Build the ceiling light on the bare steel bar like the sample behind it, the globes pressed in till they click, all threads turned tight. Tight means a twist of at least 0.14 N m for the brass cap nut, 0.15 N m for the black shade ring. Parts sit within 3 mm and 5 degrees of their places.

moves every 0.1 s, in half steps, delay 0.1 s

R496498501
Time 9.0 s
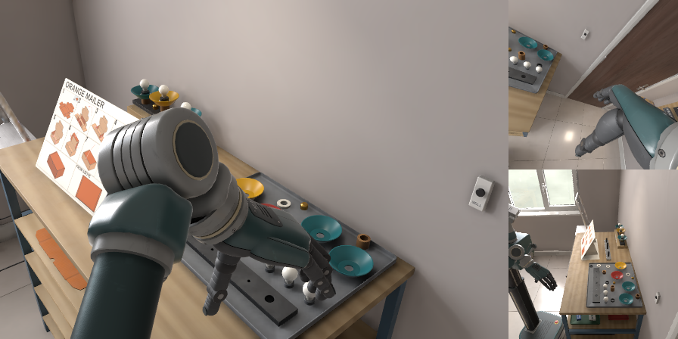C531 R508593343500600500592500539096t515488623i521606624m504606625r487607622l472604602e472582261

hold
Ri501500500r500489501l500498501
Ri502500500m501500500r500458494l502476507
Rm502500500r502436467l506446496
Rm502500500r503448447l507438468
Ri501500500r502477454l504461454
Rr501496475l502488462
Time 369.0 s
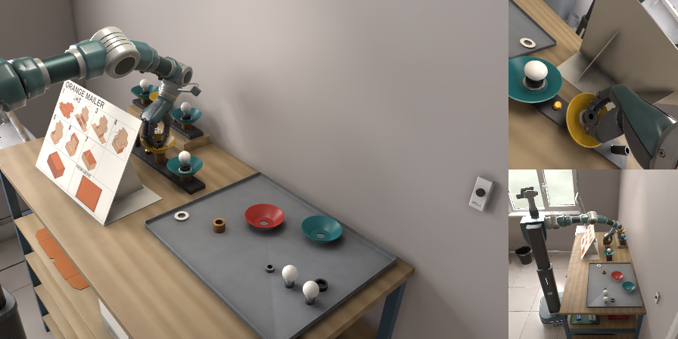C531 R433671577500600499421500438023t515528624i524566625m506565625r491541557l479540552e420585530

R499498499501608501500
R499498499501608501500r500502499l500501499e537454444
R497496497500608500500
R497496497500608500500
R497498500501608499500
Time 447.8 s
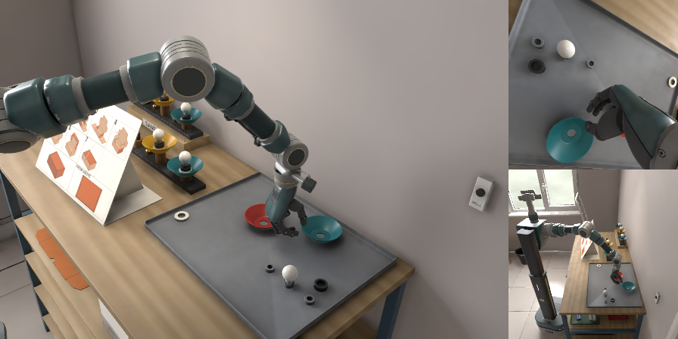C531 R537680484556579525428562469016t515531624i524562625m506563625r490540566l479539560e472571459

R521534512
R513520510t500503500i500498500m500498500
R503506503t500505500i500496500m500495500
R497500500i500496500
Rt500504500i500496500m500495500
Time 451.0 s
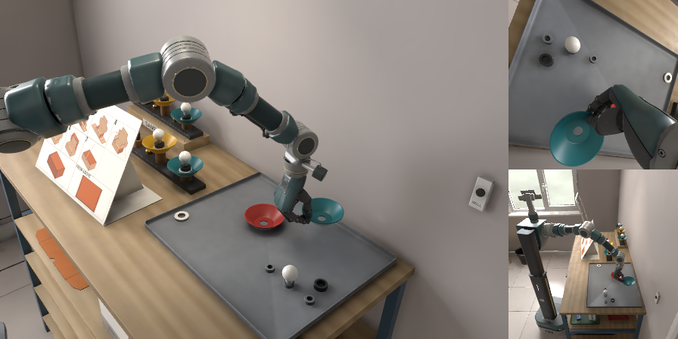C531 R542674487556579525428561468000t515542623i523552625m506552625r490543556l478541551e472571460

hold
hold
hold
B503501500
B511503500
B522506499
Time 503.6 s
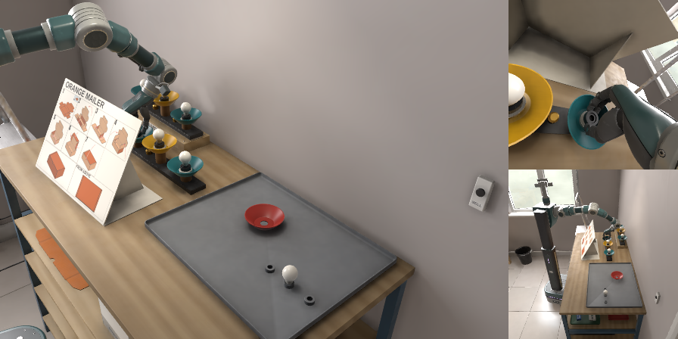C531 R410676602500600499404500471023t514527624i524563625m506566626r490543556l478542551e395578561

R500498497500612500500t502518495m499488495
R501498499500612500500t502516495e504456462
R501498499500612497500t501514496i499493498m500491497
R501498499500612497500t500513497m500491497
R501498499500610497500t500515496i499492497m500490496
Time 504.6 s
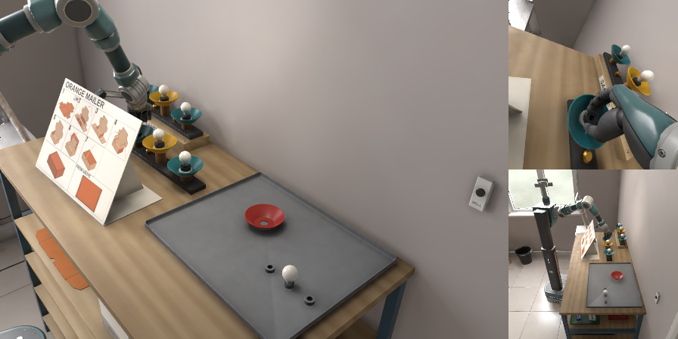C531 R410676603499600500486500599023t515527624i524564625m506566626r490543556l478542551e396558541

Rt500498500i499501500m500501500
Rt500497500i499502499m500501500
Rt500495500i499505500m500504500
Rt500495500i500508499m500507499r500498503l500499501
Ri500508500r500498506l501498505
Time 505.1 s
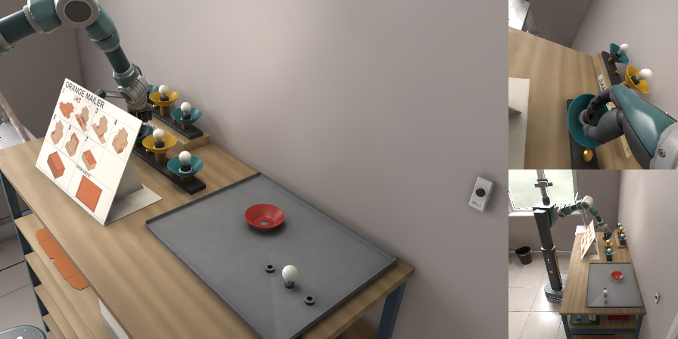C531 R410676602499600500486500599031t515523624i524568625m506569626r490543556l478542551e396558540

Ri500504500m500503500r500499505l501499504
Rr500500503l501499506
Ri500499500r500500502
Rr500500502l500499504
R497500500501484499500i500499500r500500502l500500502
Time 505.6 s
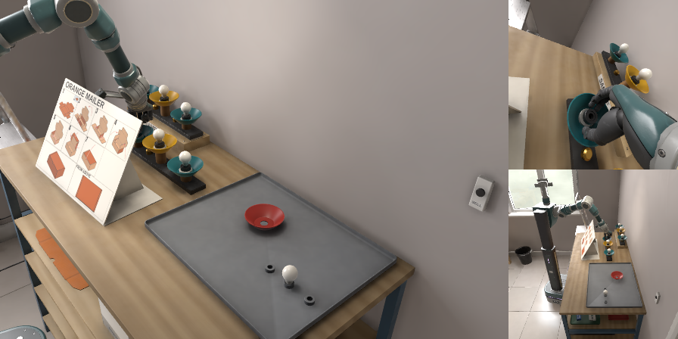C531 R410676602500600500486500599040t515520624i524575625m506574626r490541562l479540557e396558540

R497500500501462499500r500500502
R499500501500432500500r500500502
R497500500500406500500
R496500499500392500500r500499501
R497498497500388500500r500499501
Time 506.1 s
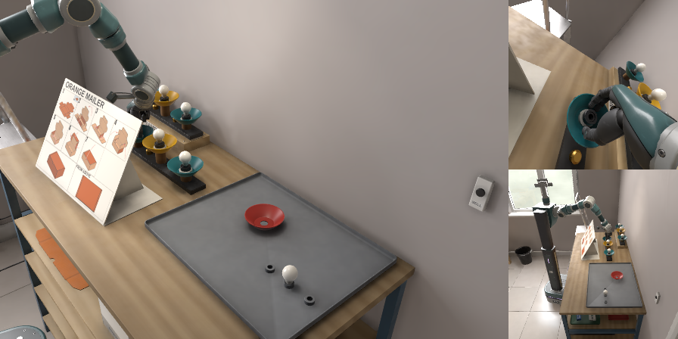C531 R410676603501600500436500577040t515519624i524574625m506574626r490541565l478540559e395563552

R497498497499388501500
R497498497499388501500
R497498497500388500500
R497498497501390501500
R496498496500390500500
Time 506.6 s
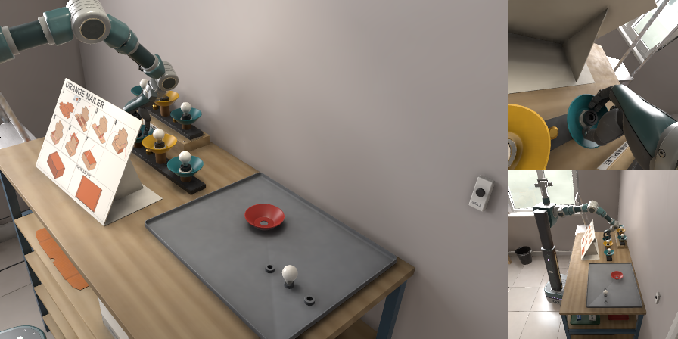C531 R410676603500600500400500495040t515519624i524574625m506574626r490540566l478540559e395575559

R497498497500388500500
R497498497500388500500
R497498497500388500500
R499498496501388499500
R500498497501388499500
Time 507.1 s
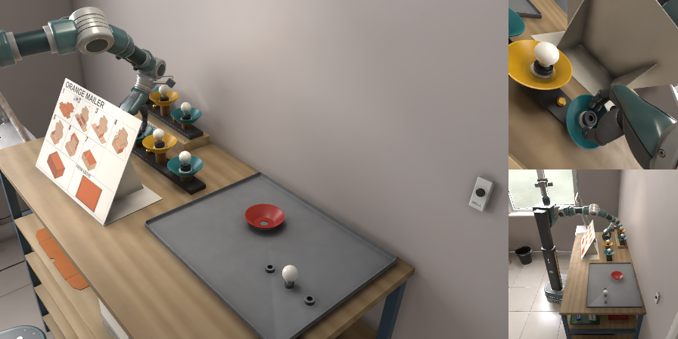C531 R410676602499600500452500412040t515519624i524574625m506574626r490540566l478540559e395583563

R500496497501388499500
R499498496500388500500
R500498494500390500500
R501498496500392500500t500502500i500498500m500498500e494452486
R500496497500410500500t500504500m500497499
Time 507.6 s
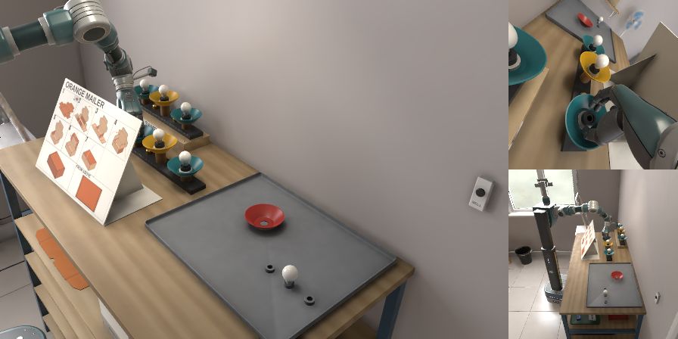C531 R410675602500600500550500413040t515519624i524574625m506574626r490540566l478540559e394573562

R499498496500434500500t500501500i500499500m500498500
R500498497501464499500t500505499i500498499m500497499
R499498499501486499500t501512498i500493499m500494499r500501498l501500498
Rt501520495i499490498m500490497r500500497
R500500497t500498501i500501501m500502501r500500501l500499501
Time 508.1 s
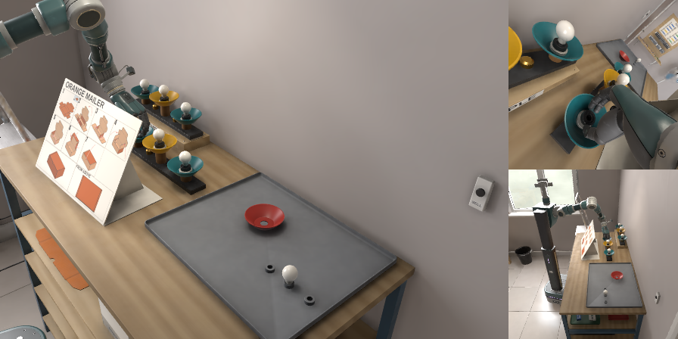C531 R410675602500600500587500450031t515524624i524570625m506570625r490540566l479540559e392565560

R501498496500502500500t500497501i500503501m500501501r500500502
R503498497t501504499i500499500m500500501r500500501l500500501
R504500501t501515496i499493498m500493498r500500497l501501498
R501500501t502524493i499489497m500490496
R501498499500502500500r500500497l501500497
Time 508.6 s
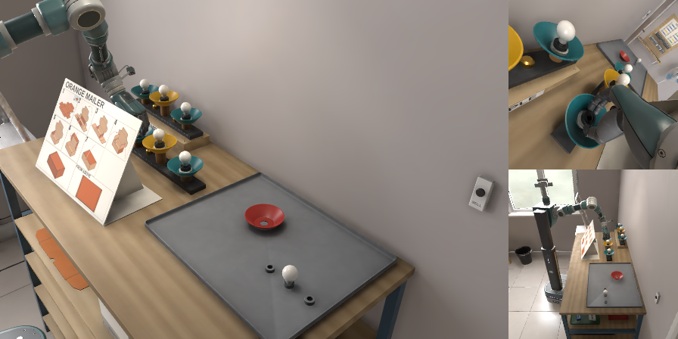C531 R410675603500600500586500450027t514525624i523567625m506566625r490540565l479539559e392566560

R501498499500516500500i499491498m500492497r500500497l500500498
R501498499501538499500t504521494l500500498
R501498499501566499500r500500497l500500498
R501498499500592500500r500500497l500501498
R501498499499606499500
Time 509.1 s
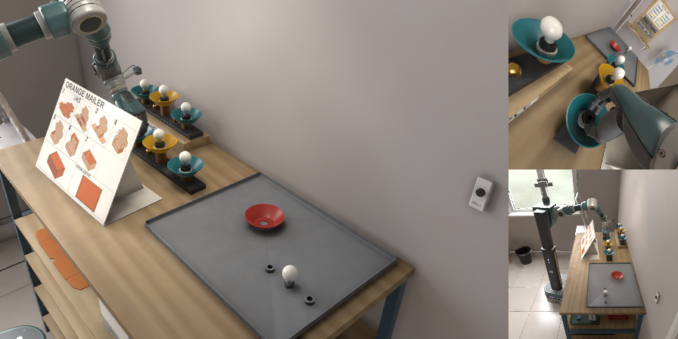C531 R410675603500600500571500430024t513526624i523566625m506565624r490540561l479540555e393570561

R501498499499610499500r500501497l500501498
R500498497499610499500
R500498497500610500500
R500498497500608500500r499501499l500501498
R500498497500608500500
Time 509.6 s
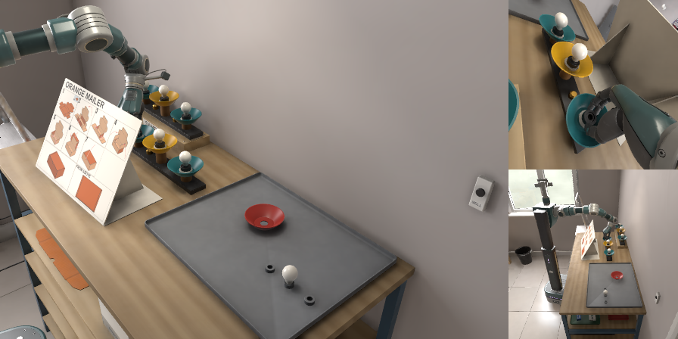C531 R410675603500600500482500402024t513527624i523566625m506565624r490541557l478541552e395582564

R500498497499610499500
R500498497499610499500t505521493r500502499
R500498497500610500500
R500498497500610500500
R499498496500610500500
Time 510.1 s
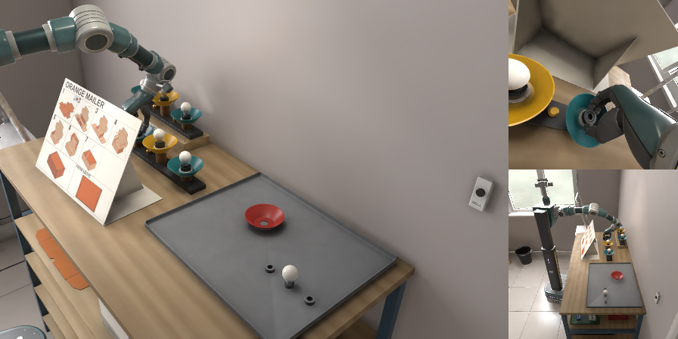C531 R410676604500600500405500469023t515528624i523567625m506565624r490543556l478542551e395578561

R499498496500610500500e502456472
R499496496500610500500
R499496496500610500500
R499498496500610500500
R497498497500610500500t502520494i499489497
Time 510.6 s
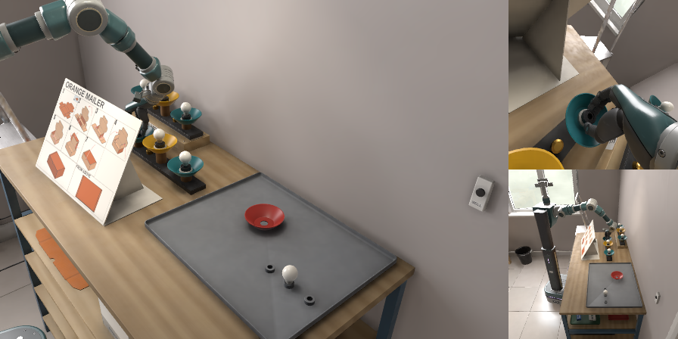C531 R411676603500600500415500553023t515528624i523567625m506565624r490543556l478542551e395567555

R497498497500590500500
R497498497500566500500t502517496i499491498m500493498
R497498497500538500500t501507498i499496499m500497499
Rt501500500i500501500m500501500
R497498500t501499500i500501500
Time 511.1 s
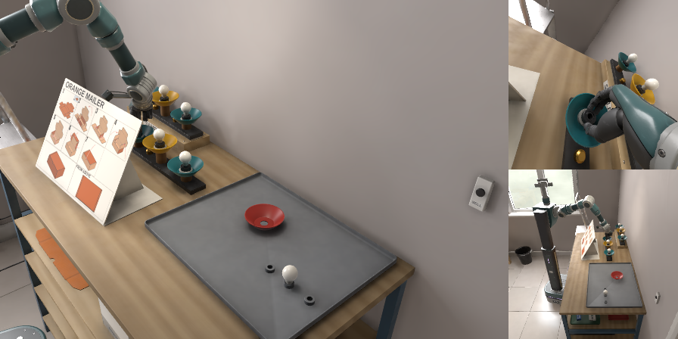C531 R411676603500600500469500595024t515528624i524567625m506565625r490543556l478542551e395558546

Rt501498500i500502500m500501500
Rt501498500i500502500m500502500
Rt501496500i500504500m500505500
Rt500495500i500504500m500506500r500499502l500499501
Rr500498506l501498505
Rr500498504l500498504
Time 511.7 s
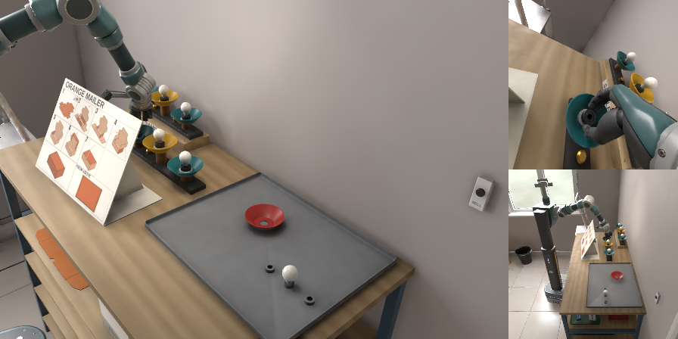C531 R411675603500600500470500595034t516522624i524572625m506571625r490543556l478542551e395558545

Rr500499507l501498504
Rl501499505
Rr500499505l501500504
R497498500500484500500m500501500r500500502
R496498499500462500500r500500501l500500501
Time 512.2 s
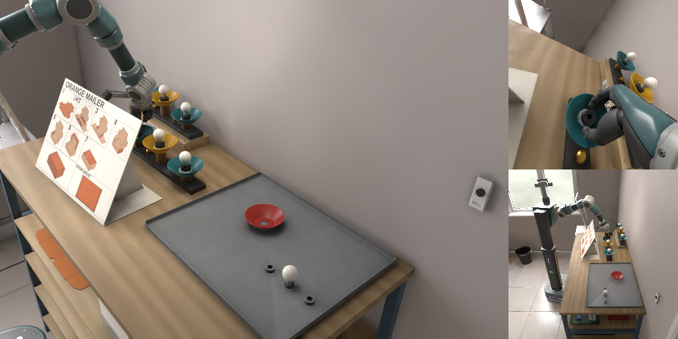C531 R411675603500600500469500595038t515520624i524573625m506573625r490540565l479539559e395559546

R497500500500432500500
R497502500500404500500
R497500500500390500500
R497500497500388500500
R496498496501386501500
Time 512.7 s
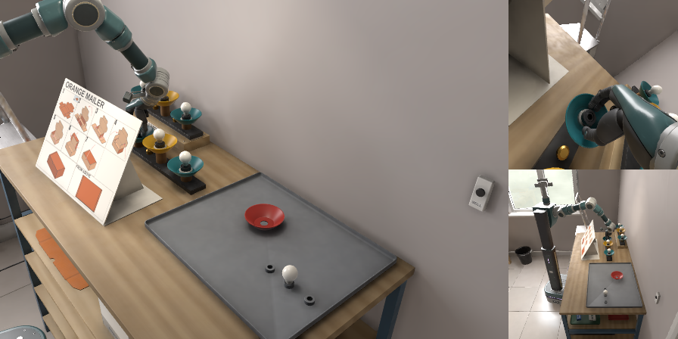C531 R411675604500600500417500556039t515520624i524573625m506574625r490540566l479539559e395566555

R496498496501386501500
R497498497500388500500
R497500497500388500500
R497500497500386500500
R497500497500386500500
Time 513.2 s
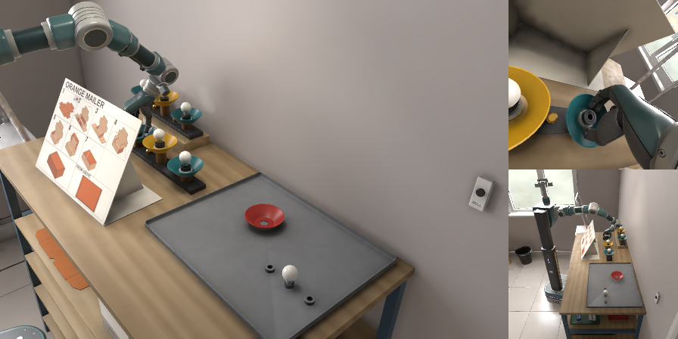C531 R410675603500600501409500458039t515520624i524573625m506574625r490540566l479539559e395580562

R497498497501386499500
R497498494501386499500
R497498494501386499500
R499498496500388500500
R500498497500388500500
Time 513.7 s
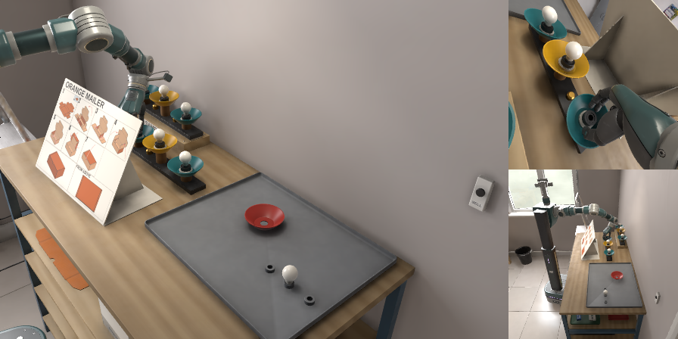C531 R410676603500600500491500400039t515520624i524573625m506574625r490540566l479539559e394581563

R500498497501388499500e497458489
R499498496501386499500
R499498496500388500500t500501500i500499500
R500498494500408500500t500502500
R500498497501434501500t500509499i500496500m500497500r500500499l500500499
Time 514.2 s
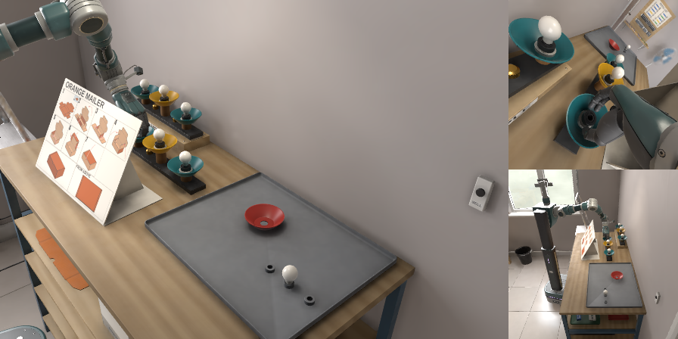C531 R410675603500600499586500449038t515520624i524573625m506574625r490540566l479539559e392565560

R499498499500464500500t500502500i500499500r500500501l500500501
Rt500506500i500497500r500500499l500501500
R500500497t500498501i500501500r500500501l500500501
hold
Rt500497500i500501500
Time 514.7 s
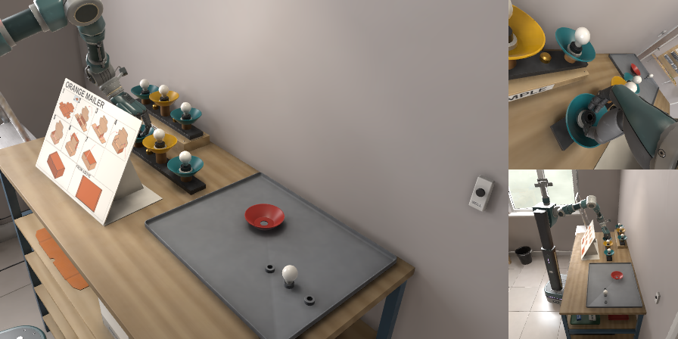C531 R410675603500600499595500470031t515525624i524570625m506571625r490540565l478539559e391562559

Rm500500501
Rt500505500i500496500m500497501
R500498500t500505500m500496500
Rt500505500i500496500m500495500
R501500499t500501500i500501500m500499500
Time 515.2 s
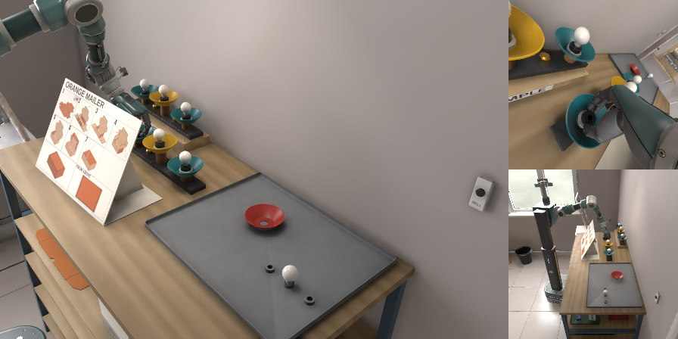C531 R410675603500600499595500469028t515525625i524568625m506568625r490540566l478539560e391562559

R501500499501508499500t501508498i500498499m500497499r500500499l501500499
R500500497500526500500t502516496i499494499m500494498r500500497l501500497
R499500499500552500500t503524492i499490497m500491496
R501498499500584500500r500500497
R501498499501606499500t504523493i499490498m499491497r500500497l501501497
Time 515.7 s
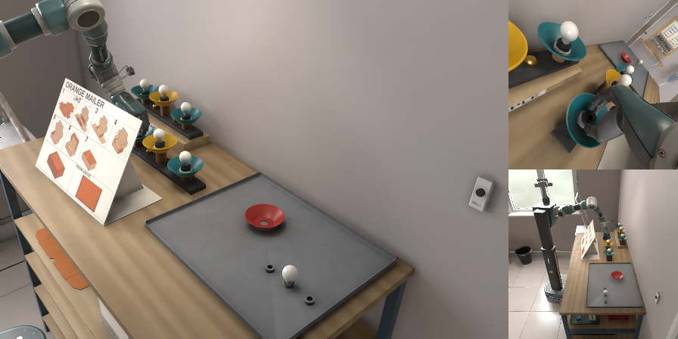C531 R410676603500600500578500438023t513528624i524566624m507564624r490540563l479539557e393568561

R499498499499614499500
R497498497499616499500i498490498r500500497
R497498497500616500500r500500497l500500498
R497498497500616500500t504521494m500493497l500500498
R496498496500616500500t503520494i499491497r500501497l500500498
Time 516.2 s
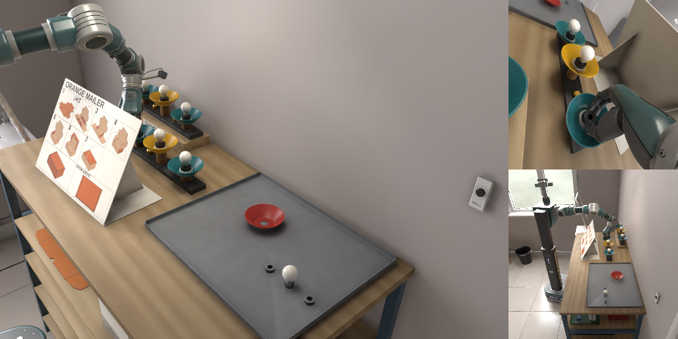C531 R410676603500600500486500401022t514528624i523566625m506564625r490540559l479540553e395582564

R494498497500616500500t503519494l500501498
R494498497500616500500t503519495i499492498m500494498
R493498496500616500500i499492498r499501499
R494498497500616500500t503521493i499491497m500493497l500501499
R494498497500616500500
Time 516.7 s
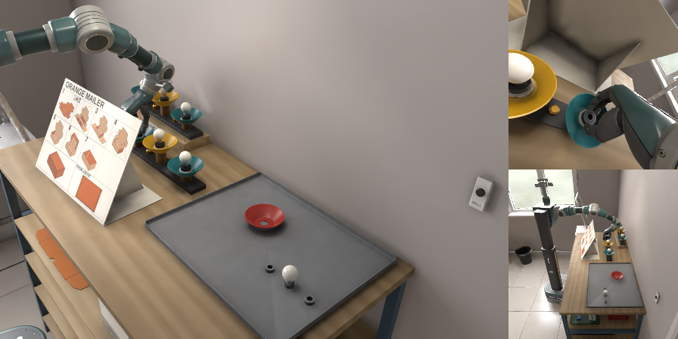C531 R410676603500600500407500463022t514527624i524566625m506564625r490542557l479541551e395579562

R496498499500616500500t502519494m500494497r500501499
R494498500500616500500t502521494e502454469
R494496500500616500500t503523493i498491497m500493497r500501499
R493496499501616499500
R494498500501616499500
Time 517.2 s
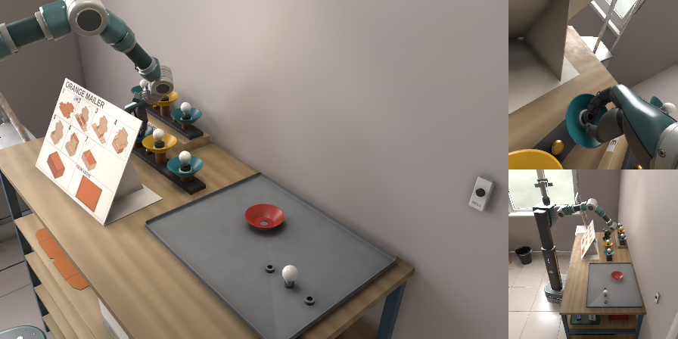C531 R410676603500600499415500553022t513527624i524565625m506564624r490543556l478542551e395568556

R494498500500606500500
R494496500500582500500
R492498500500554500500t502514497i499494499m500496499
R492498500500526500500t501502500i500499500m500499500
Rt501499500i500501500m500501500
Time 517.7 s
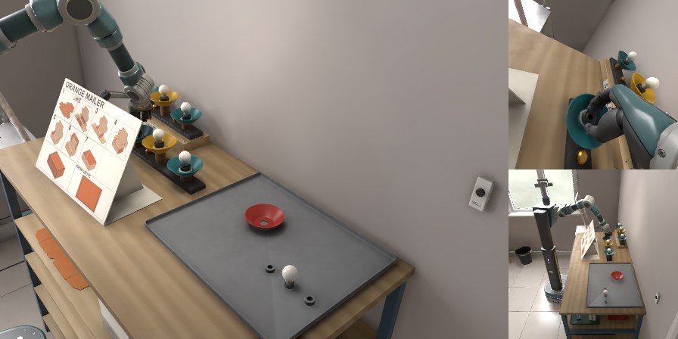C531 R410676603500600500473500596023t512527624i523565625m506564624r490543556l478542551e395558545

R493498502t501499500i500502500
Rt501499500i500502500m500502500
Rt501499500i500503500m500503500
Rt502495499i500506500m500507500r500499502l500499501
Rt503495499r500499504l500499503
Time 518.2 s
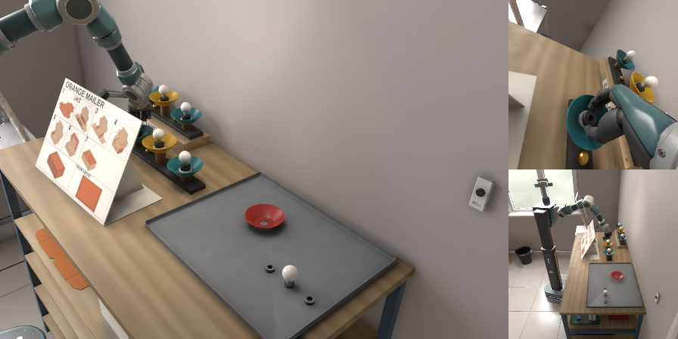C531 R409676603500600500474500597030t512523625i524568625m506567625r490543556l478542551e395558545

Rt504495500m500505501r500497505l501497504
Rt502499501r500499506l501499506
Rl500500504
Rm500501500r500500504l500500503
R499498499501492499500l500500502
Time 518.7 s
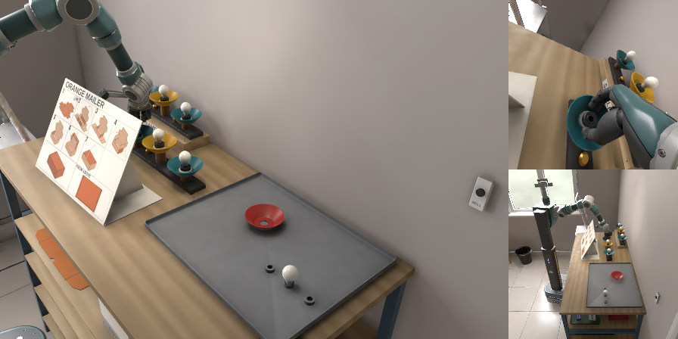C531 R409676604500600500474500597039t515519625i524573625m506573625r490541563l478540557e395558545

R499498499501474499500r500500502
R497500500500448500500i500501501l501500502
R497500500500418500500r500500501
R497500500501396501500
R497500497501388501500
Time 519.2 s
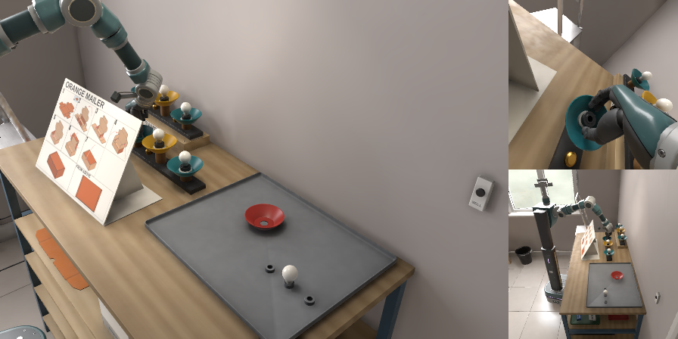C531 R409676604501600500433500575040t515519625i524574626m506574625r490540566l479539560e394561551

R496500496500386500500
R496500496500388500500
R497498497500388500500
R497498497500388500500
R497500497500388500500
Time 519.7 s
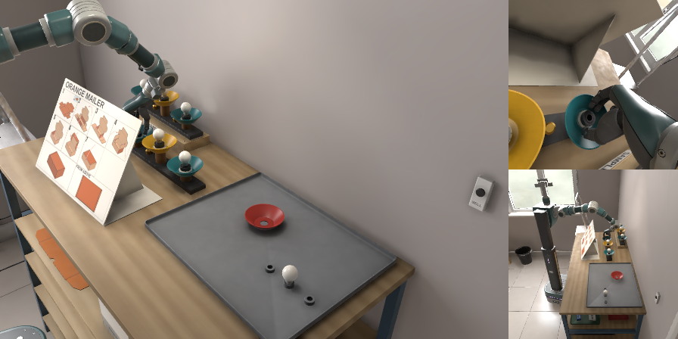C531 R409676604500600501402500481040t515519625i524574626m506574625r490540566l479539560e395575560

R497500497500386500500
R499498496499386499500
R499498496499388499500
R497498497501388499500
R497500497501386501500
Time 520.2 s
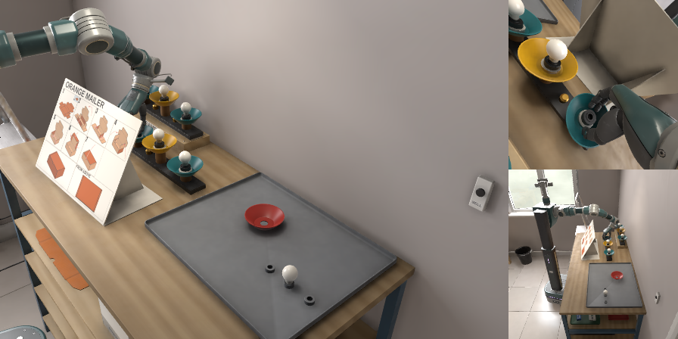C531 R409676603500600500475500403040t515519625i524574626m506574625r490540566l479539560e394583564

R499498496500386500500
R500498497501388499500
R500498497503388500500
R499498496500388500500e493448487
R499498496500398500500t500503499i500498499
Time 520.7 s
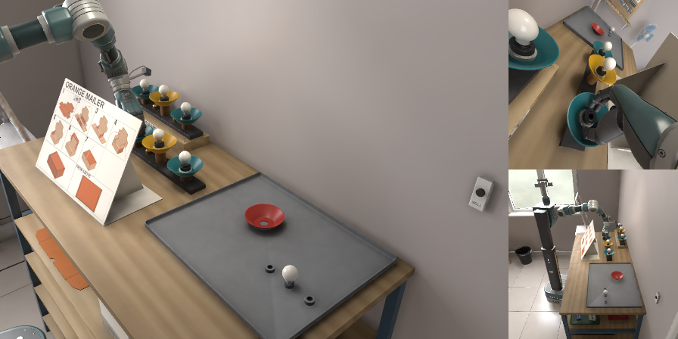C531 R409676603500600500563500423040t515519625i524574626m506574625r490540566l479539560e393573563

R499498496500420500500t500509498i500494499m500496499r500500499l500500499
R500498497500448500500t500502500i500499500m500499500r499500500
R499500499500476500500t500508499i500496500m500496499r500500499
Rt499497501i500501501m500500501r500500501
R500498497i500501500
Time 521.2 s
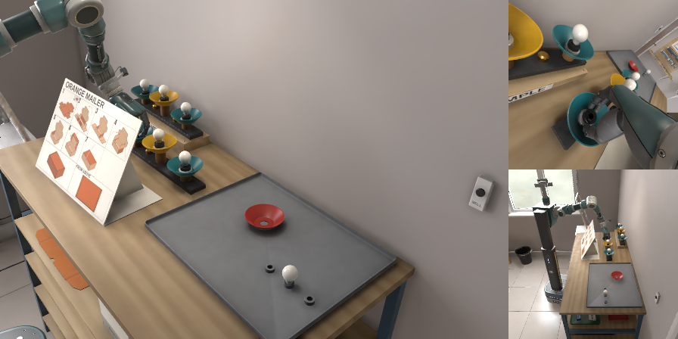C531 R409676603500600499594500465029t515526624i524570626m506571625r490540565l479539559e391564560

Rl500500501
R500498497t500496500i500503500m500502500
R503500497
R506500497t500506500i500495500m500494500
Rt500506500m500495500
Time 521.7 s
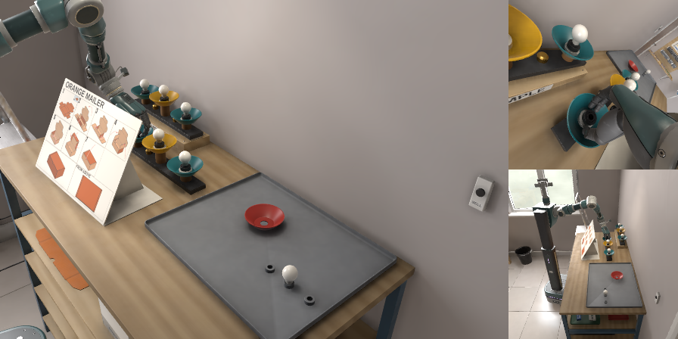C531 R410676603500600499594500465038t515521624i524573626m506573625r490540567l479539560e391563560

R500498497i500494500m500494500
Ri500499499m500499499r500500499
Rt501509498i500497499m500497499r500500498l500500498
Rt502517495i499494498m500494497r500500497l501500497
Rt502523493i499491498m499491497r500500497
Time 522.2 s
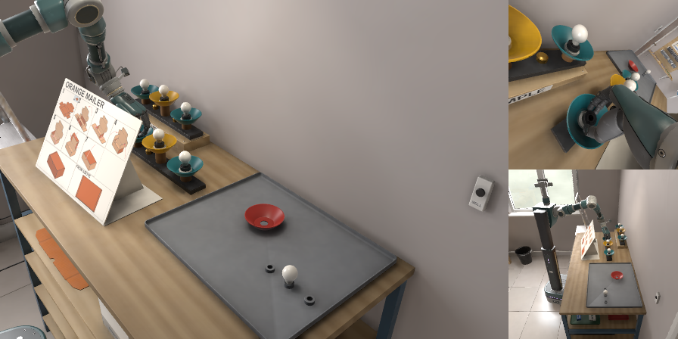C531 R410676603500600499594500465026t515525625i524566625m506566625r490540565l478539559e391563560

Rr500500497l501501497
Rt502522493i499490497m499491497r500500497
Rr500500497l501500498
Rm500492497r500500497l500500498
Rl500500498
R500498497501508499500r500501497l500500498
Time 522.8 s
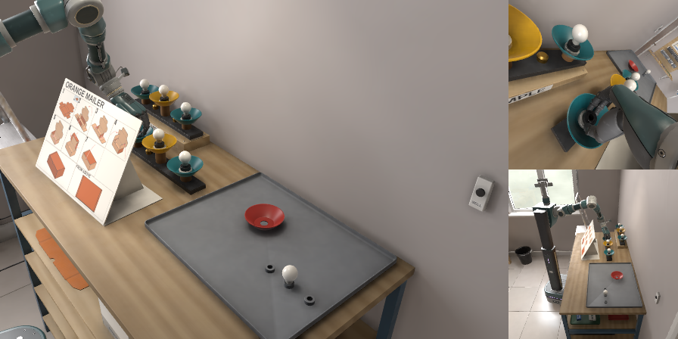C531 R410676603500600499594500465023t514527624i524565625m506564624r490540560l479540554e391564560

R500498497501528499500
R501498496500554500500r500501498l500501498
R503498497500584500500
R501498499500604500500
R500498497499614499500t504523493r499501499l500501499
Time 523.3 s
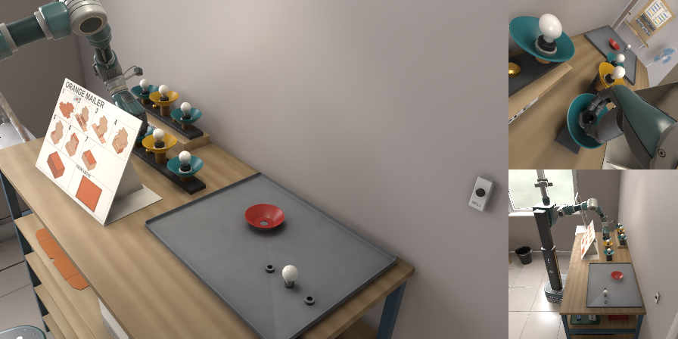C531 R410676603500600500568500426023t513527624i524565625m506564624r490541557l478541552e393569562

R500496497499616499500
R499496496500616500500
R499498496500616500500t505522493r500502499
R499498496499616499500
R497496497499616499500
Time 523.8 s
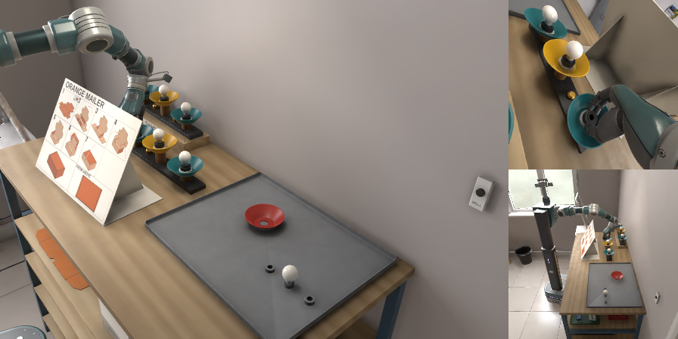C531 R410676603500600500461500408023t514527624i524565625m506565624r490543556l478542551e395583564

R497498497500616500500
R497496497500616500500
R497496497500616500500
R499496499500616500500
R499496499500616497500e504458476
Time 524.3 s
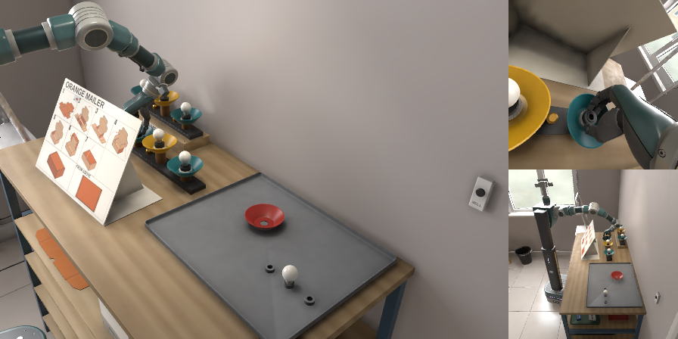C531 R410676603500600500403500477023t515527624i524565625m506565624r490543556l478542551e395579562

R497496500500616497500
R497496500500616500500
R497496500500616500500
R499496501501616499500
R499496501501604499500t502522493i498489497
